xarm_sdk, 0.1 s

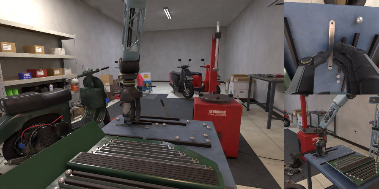R 701 -315 856, 0 0 -100, -14 -99 0, 6, tips 0 -15 176, 30 15 178, 0 14 178, -30 15 178. Camera 524 501 1142, 14 -97 -18, -99 -13 -2
arm.set_servo_cartesian([701.2, -314.8, 856.1, 179.8, -0.2, -8.3])
arm.set_gripper_position(35)
arm.move_thumb(0.0, -15.4, 176.0)
arm.move_index(30.3, 14.6, 178.0)
arm.move_middle(0.0, 14.2, 178.1)
arm.move_ring(-30.3, 14.6, 178.1)

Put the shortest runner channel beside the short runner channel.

arm.set_servo_cartesian([701.4, -314.7, 846.9, 179.8, -0.3, -8.3])
arm.set_gripper_position(33)
arm.move_thumb(0.0, -15.5, 175.8)
arm.move_index(30.3, 14.5, 178.0)
arm.move_middle(0.0, 14.2, 178.5)
arm.move_ring(-30.3, 14.5, 178.1)
